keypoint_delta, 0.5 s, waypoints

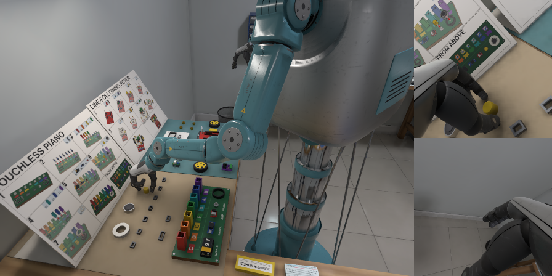R 166 414 1303, 0 100 0, -62 0 78, 96, tips 15 -12 123, 21 106 124, 4 106 125. L -233 651 714, 0 100 0, 98 0 -18, 19, tips 15 -23 125, 15 -70 125, 7 -44 74. Base. Camera 668, -1 53 85, 100 2 0

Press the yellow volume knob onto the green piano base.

R500500500 L500502500492500502508500498t500494500i500505500m500500500 B500500500
